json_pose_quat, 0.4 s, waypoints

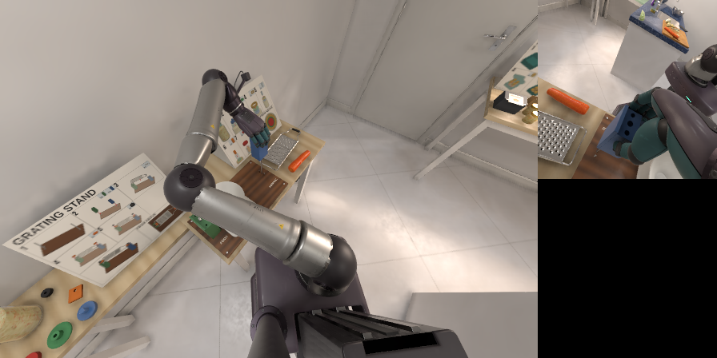R 527 132 271, 16 -14 -98, -68 -73 0, 40, tips 15 20 124, 20 75 125, 4 75 126, -12 75 121, -28 71 109. Base. Camera 12 149 778, 53 -6 -84, -10 -99 0
{"arm": {"position": [0.527, 0.132, 0.271], "rotation": [0.039, 0.926, -0.362, 0.101], "gripper": 0.040, "thumb": [0.015, 0.020, 0.124], "index": [0.020, 0.075, 0.125], "middle": [0.004, 0.075, 0.126], "ring": [-0.012, 0.075, 0.121], "little": [-0.028, 0.071, 0.109]}, "base": [0.000, 0.000, 0.000]}

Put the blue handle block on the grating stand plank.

{"arm": {"position": [0.527, 0.132, 0.261], "rotation": [0.036, 0.931, -0.351, 0.096], "gripper": 0.026, "thumb": [0.017, 0.048, 0.116], "index": [0.021, 0.058, 0.121], "middle": [0.004, 0.065, 0.123], "ring": [-0.013, 0.071, 0.121]}}
